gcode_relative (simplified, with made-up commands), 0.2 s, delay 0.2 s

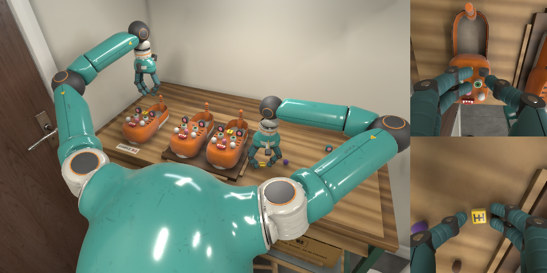R 408 -195 30, 0 0 -100, -16 99 0, 30, tips 0 -24 145, 12 23 147, -12 23 146. L 566 283 187, 0 1 -100, -19 -98 -1, 16, tips 0 17 146, 12 -16 147, -12 -16 146. Base. Camera -271 -163 678, 76 20 -62, 23 -97 -3

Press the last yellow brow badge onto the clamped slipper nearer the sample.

T1 G91 G1 X0.0 Y0.0 Z0.0 A0.0 B0.0 C0.0 S15.7
T1 M100 (thumb) 0.0 3.9 0.0
T1 M100 (index) 0.0 -3.7 0.0
T1 M100 (middle) 0.0 -3.6 0.0
T2 G91 G1 X0.0 Y0.0 Z0.0 A0.0 B0.0 C0.0 S15.8
